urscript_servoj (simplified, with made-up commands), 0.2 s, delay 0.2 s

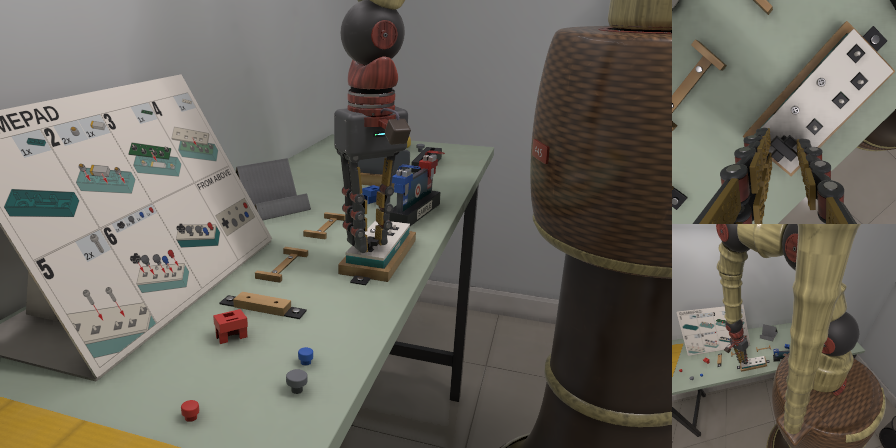R joints -14 29 48 90 -2 14 86, 489 116 61, -1 -1 -100, -93 -36 1, 26. Torso joints 394. Base. Camera 587 939 382, -6 -94 -35, -100 6 0
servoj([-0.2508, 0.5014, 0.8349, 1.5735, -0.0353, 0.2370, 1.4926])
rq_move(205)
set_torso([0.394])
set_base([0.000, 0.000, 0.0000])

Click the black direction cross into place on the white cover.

servoj([-0.2505, 0.4916, 0.8346, 1.5813, -0.0331, 0.2381, 1.4905])
rq_move(255)
set_base([0.000, 0.000, -0.0001])
